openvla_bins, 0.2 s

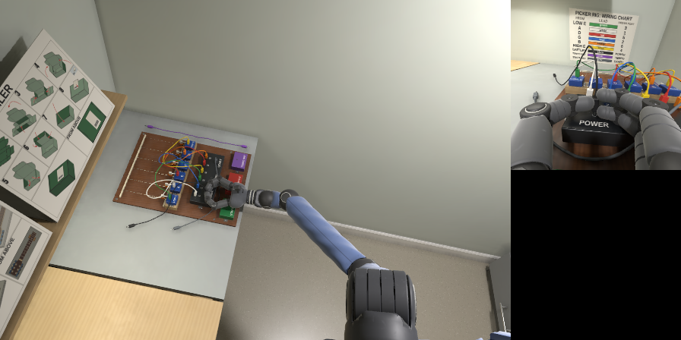R -208 90 1708, -99 -12 9, 15 -84 52, 3, tips 0 -14 159, 15 10 160, -15 13 161. Base. Camera 1557, 12 -54 -83

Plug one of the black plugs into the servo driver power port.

127 129 128 128 128 128 0 128 128 128 128 128 128 128 128 128 128 128 128
